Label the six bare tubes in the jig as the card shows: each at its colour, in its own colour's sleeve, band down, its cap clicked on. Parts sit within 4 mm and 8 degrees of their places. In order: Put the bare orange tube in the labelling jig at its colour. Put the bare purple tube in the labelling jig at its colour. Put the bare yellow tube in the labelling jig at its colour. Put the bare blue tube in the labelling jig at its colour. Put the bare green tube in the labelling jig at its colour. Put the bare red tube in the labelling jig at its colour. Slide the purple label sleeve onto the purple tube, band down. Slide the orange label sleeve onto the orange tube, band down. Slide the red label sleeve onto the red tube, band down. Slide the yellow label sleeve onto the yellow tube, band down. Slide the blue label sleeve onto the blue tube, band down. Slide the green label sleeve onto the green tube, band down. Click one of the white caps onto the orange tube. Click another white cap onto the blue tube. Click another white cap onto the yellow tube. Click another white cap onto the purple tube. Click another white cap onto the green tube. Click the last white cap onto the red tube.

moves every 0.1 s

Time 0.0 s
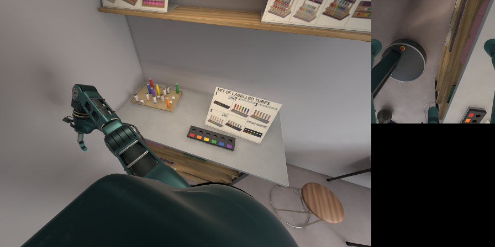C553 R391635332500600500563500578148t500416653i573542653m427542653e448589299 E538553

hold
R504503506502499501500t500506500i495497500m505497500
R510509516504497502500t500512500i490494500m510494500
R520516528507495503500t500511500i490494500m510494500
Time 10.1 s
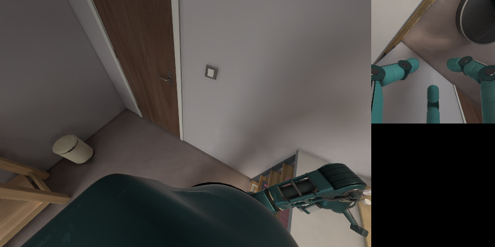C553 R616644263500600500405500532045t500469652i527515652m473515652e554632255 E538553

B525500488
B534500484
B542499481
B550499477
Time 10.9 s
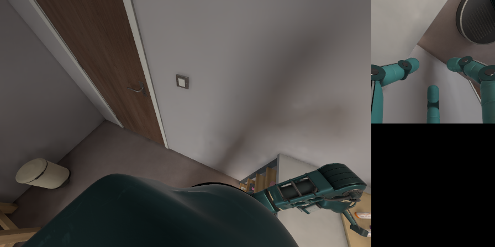C553 R616644262500600500405500532045t500469652i527515652m473515652e551632253 E538553

B573498469
B574498468
B573498468
B571498469
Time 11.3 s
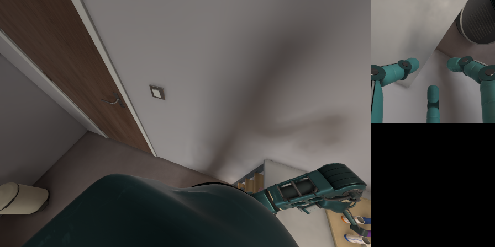C553 R616644262500600500405500532045t500469652i527515652m473515652e551632252 E538553

R500500499 B567498470
B562498473
B557498476
B550499479
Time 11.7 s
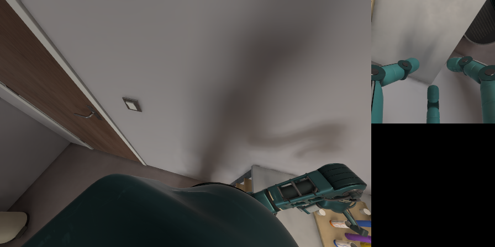C553 R616644262500600500405500532045t500469652i527515652m473515652e551632253 E538553

B543499483
B534499486
B525499489
B515499494
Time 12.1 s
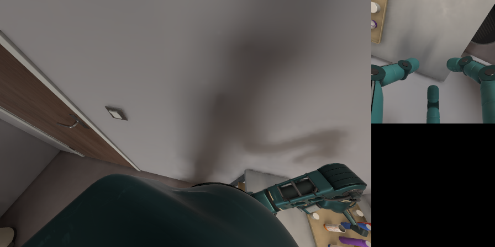C553 R616645262500600499405500532045t500469652i527515652m473515652e552632254 E538553

B506500497
B501500494
B500500486
B502500475
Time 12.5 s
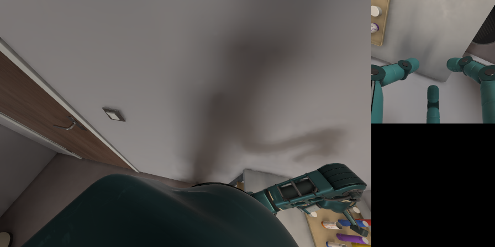C553 R616644262500600500405500532045t500469652i527515652m473515652e554632256 E538553

B502499465
B503499455
R501500500 B503499447
R500499498 B504499440
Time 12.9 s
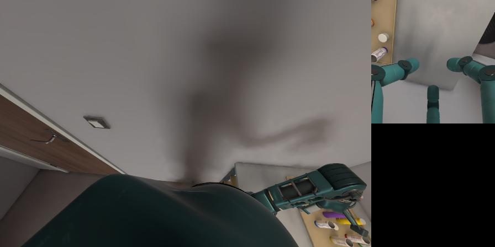C553 R616644262500600500405500532045t500469652i527515652m473515652e552632256 E538553

B504499434
R500500499500501500500 B505499429
B505499424
B505499420
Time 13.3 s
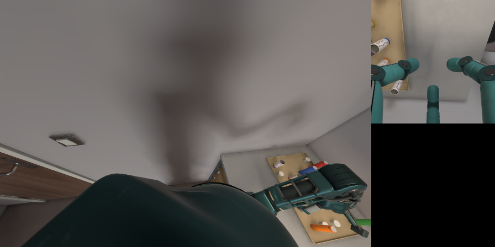C553 R616644262500600500406500533045t500469652i527515652m473515652e554632255 E538553

R500500500 B505499417
B506499415
B506499415
B505499416
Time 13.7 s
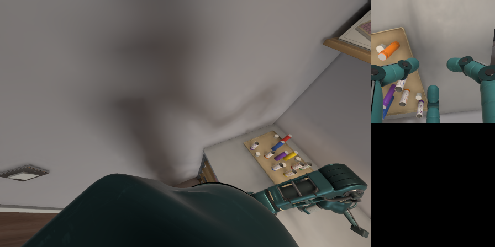C553 R616644262500600500406500533045t500469652i527515652m473515652e554632255 E538553

R500500500 B505499418
B505499421
B504499426
B504499431
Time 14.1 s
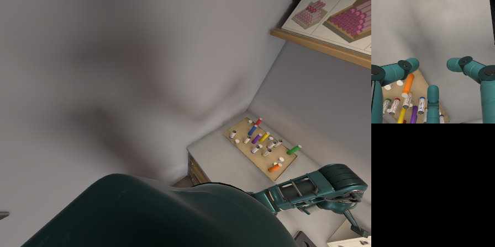C553 R616644262500600500406500533045t500469652i527515652m473515652e552632256 E538553

B504499437
B503499445
R500500501 B502499453
R499500501 B502499461
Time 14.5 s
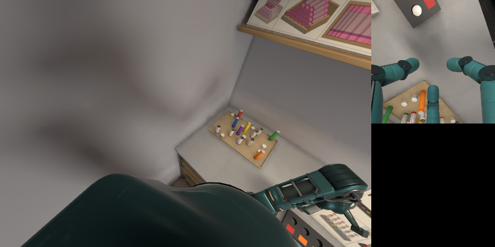C553 R616644262500600500406500533045t500469652i527515652m473515652e553632256 E538553

B502499470
R499500501 B501499480
B500499490
R499500502500499500500
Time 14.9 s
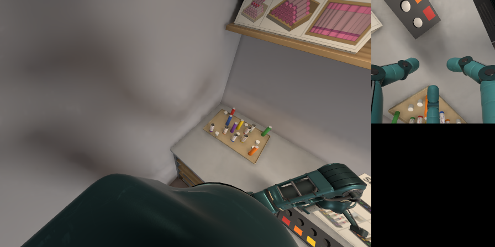C553 R616644262500600500406500533045t500469652i527515652m473515652e553632255 E538553

hold
hold
hold
B500500500
E489500
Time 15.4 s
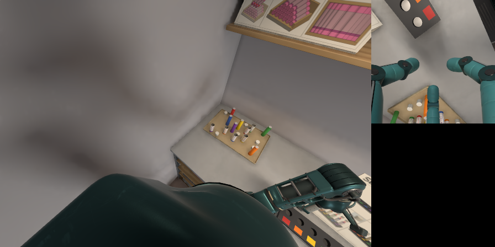C553 R616644262500600500405500532045t500469652i527515652m473515652e553632255 E538553

E465500
E431500
E397500
E371500
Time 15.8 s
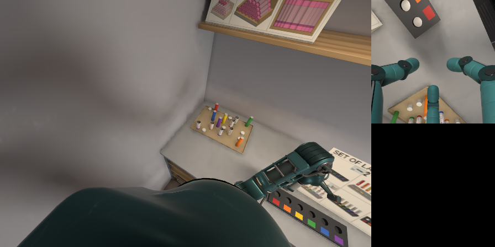C553 R606644288500600500401500511045t500469652i527515652m473515652e547632267 E526553

E358500
E361500
E378500
E407501
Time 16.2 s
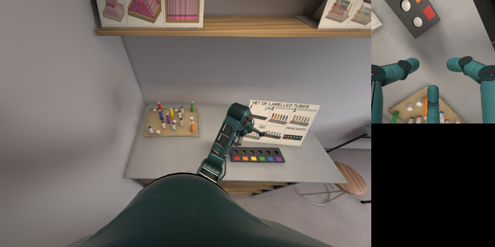C553 R558644338500600500411500455045t500469652i527515652m473515652e520632288 E493553

E444501
hold
hold
hold
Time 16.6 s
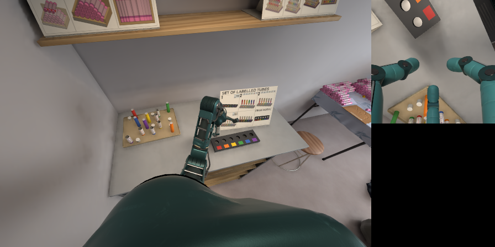C553 R537644347500600500421500439045t500469652i527515652m473515652e509632291 E482553

hold
hold
hold
R497492501
R492484503501499499500
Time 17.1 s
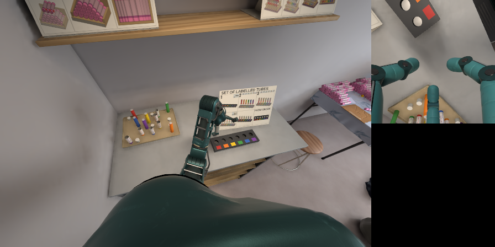C553 R536642348500600500421500439045t500469652i527515652m473515652e508631292 E482553

R481481510503497497500
R468483515504494495500
R458483520506492493500
R453483522507491492500
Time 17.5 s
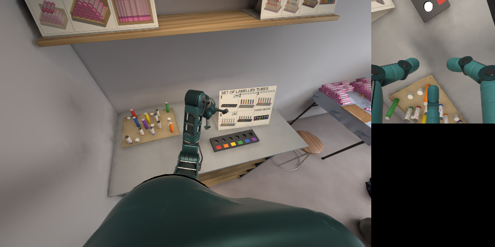C553 R522635355508599507427511432045t500469652i527515652m473515652e501630296 E482553

R452484522508491492500
R453485522509491492500
R453485522509491493500
R453485522509491493500
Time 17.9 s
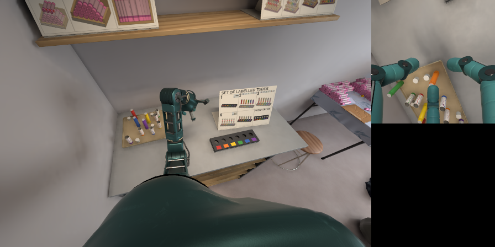C553 R506629363517597519437525426045t500469652i527515652m473515652e489628297 E482553

R453485522509491493500
R453485521509491494500
R454485521510491494500
R457485520510491495500
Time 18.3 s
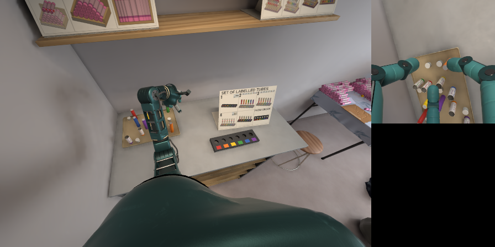C553 R484622374523591536452542423045t500469652i527515652m473515652e477626298 E482553

R463489517508492496500
R471494514506494497500
R483502509
R493508504
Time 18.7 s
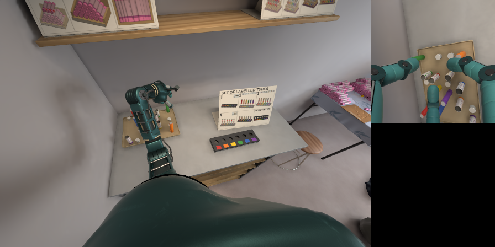C553 R474620379524587543459549423045t500469652i527515652m473515652e471625297 E482553

R498507501
hold
hold
hold
R500504500e501505499
